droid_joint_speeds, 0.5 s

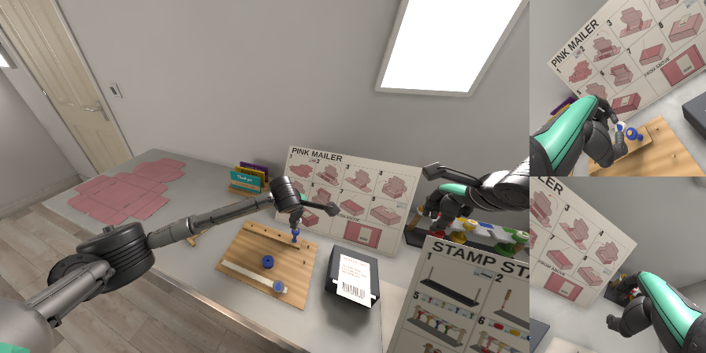R joints 65 81 -60 119 55 -73 61, 481 -352 217, 0 1 -100, 94 -34 -1, 34, tips 15 22 124, 24 71 125, 6 71 125, -10 41 66, -21 39 59. L joints 58 22 -67 100 28 -78 54, 515 -24 122, 1 -2 -100, -97 23 -2, 7, tips 18 -31 107, 18 -61 108, 6 -45 63, -10 -43 56, -22 -42 51. Torso joints 298. Base. Head 9 31. Camera 121 13 570, 80 13 -58, 15 -99 -1

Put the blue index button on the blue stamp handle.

[0.00, 0.00, 0.00, 0.00, 0.00, 0.00, 0.00, 0.65, 0.000, 0.000, 0.000, 0.000, 0.000, 0.000, 0.000, 0.000, 0.000, 0.000, 0.000, 0.000, 0.000, 0.000, 0.000, -0.03, -0.02, -0.04, -0.07, -0.04, 0.03, -0.01, 1.00, 0.000, 0.000, 0.000, 0.000, 0.000, 0.000, 0.000, 0.000, 0.000, 0.000, 0.000, 0.000, 0.000, 0.000, 0.000, 0.000, 0.000, 0.000, 0.000, 0.00, 0.00]
